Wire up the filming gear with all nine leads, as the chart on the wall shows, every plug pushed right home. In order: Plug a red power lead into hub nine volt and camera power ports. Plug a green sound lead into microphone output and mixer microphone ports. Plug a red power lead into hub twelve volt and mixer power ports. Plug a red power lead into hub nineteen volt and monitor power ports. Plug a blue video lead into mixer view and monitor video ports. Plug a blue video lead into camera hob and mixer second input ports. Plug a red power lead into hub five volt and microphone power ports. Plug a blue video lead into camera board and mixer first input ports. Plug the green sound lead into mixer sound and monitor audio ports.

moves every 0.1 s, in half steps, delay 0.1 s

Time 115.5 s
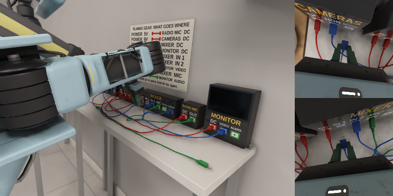C514 R493567475530593523563498423019e499505390 L437568539528593525566501425019e349508502

R504498500 L504498502
R508496501 L506496503500502500500
R515496507502498500500 L511494507
R519498510 L513494511
R521500512 L517498512
R520500516502500500500 L517500514
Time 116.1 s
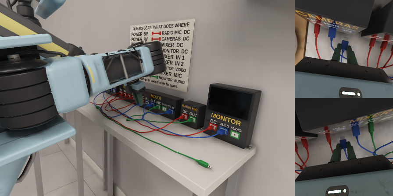C514 R496567476530592523564499423019e499506390 L440567540528593525565501424019e353508502

R516500517 L516500515
R514500515 L515500513
R513500513 L515500511
R517502512 L515500513
R520500516 L517500514
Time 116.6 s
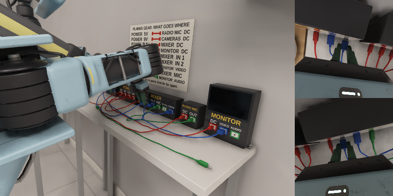C514 R500566480530592523564499423019e497508392 L443567543527593525565501424019e358508503

R522502520 L522500518
R522502520 L522500518
R518502516 L517500514
hold
R517502514 L517500512
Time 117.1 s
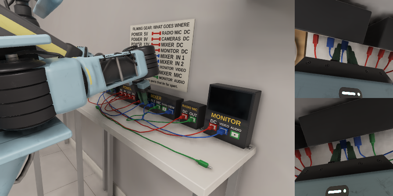C514 R501566481529593522564498423019e495509393 L444566544526593524565501424019e360508503

R511502509 L511500509
R506502503 L504500504
R504502504 L504500502
hold
hold
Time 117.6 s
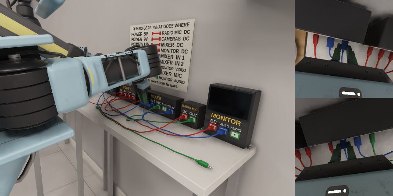C514 R501566481530593524564499423019e497508392 L444567544527593525565501424019e359508503

R502502502500500500500 L502502502500500500500
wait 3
R500500500
hold
L500500500
hold
R500500500500500500510 L500500500500500500510
R500500500500500500509 L500500500500500500509
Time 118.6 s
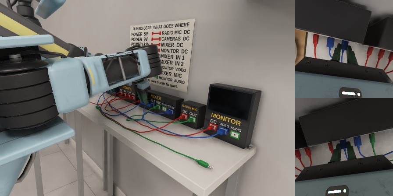C514 R501566481530593524564499423020e497508392 L444567544527593525565501424020e358508503

hold
hold
hold
R502494500 L500492500500500498500
R504482498 L502480498
R508464479502504500500 L499464486502498498500
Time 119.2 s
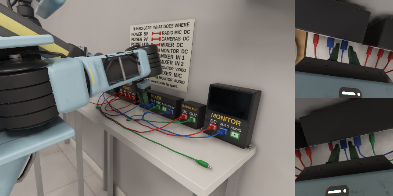C514 R501565480530593524564499423028e497507392 L444565544528593525565501424028e358508503

R509452453502508500500 L495450470502494500500
R517450430500516500500 L492448459500484500500
R522458417498526500500 L493456450500472500500
R526470415498534500500 L495470450498464500500
R524478419498536500500 L495478454498460500500
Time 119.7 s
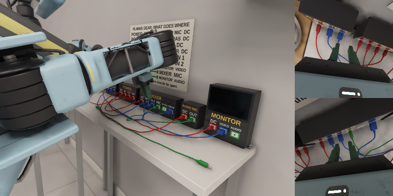C514 R506553463534592519549500413028e508497379 L443553533523592530578500438028e355503502

R526484421498538500500 L496484456500460500500
R526488419498538502497 L497486454500460500497e514476497
R528490415500538502500 L497488450498462500497
R530492413500536500500 L497490448498462500500
R531494410498536500500 L497496448498460500500
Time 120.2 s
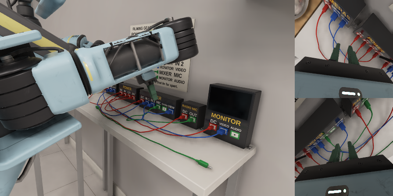C514 R513550441538592507517500401025e517492364 L441550521511592536595500470025e359498501

R531496409498536500500 L497496448500460500500
R533498406498536500500e526488433 L497498446500462500500
R533500406498536500497e523492431 L497500446498462500497
R533502408500538502500e521498432 L499502446498460500500
R531504410500538502500e519500430 L499504446498460500500
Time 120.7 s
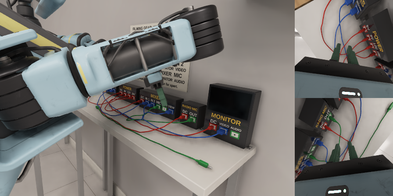C514 R521549416538592494483500401022e524490346 L440549506498592538600500506022e367495500

R533506408498536500500 L499506446498460500500
R531510410498536500500 L497510448498462500500
R530510415500536500500 L497512452500462500500
R530512417500536500500 L499512452500460500500e539490492
R530514421498536500500 L499514454498460500500e537492492
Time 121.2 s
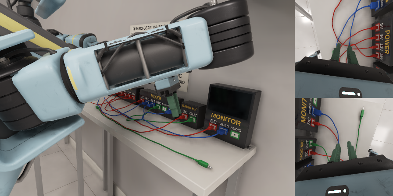C514 R530552392533592482451501413022e527493327 L440552493484593535591500542022e377492499

R529516427498536502500 L500516456498462500500e535496492
R529520427500536502500 L498522458498462500500
R531526425500536500500 L500528456498460500500
R531536425500530500500e496520440 L502536458500466500500
R529546431500520500500e494522442 L502546462500478500500
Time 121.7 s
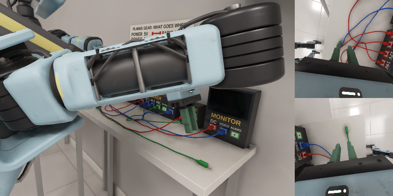C514 R537558371525593472426500433022e528498310 L440558481474593527571500571022e386493497

R521544452500510500500e498528456 L501546474498488500500
R512536475e500522482 L503538486
R505522493 L502522496500500500500
R502510500 L500510500
hold
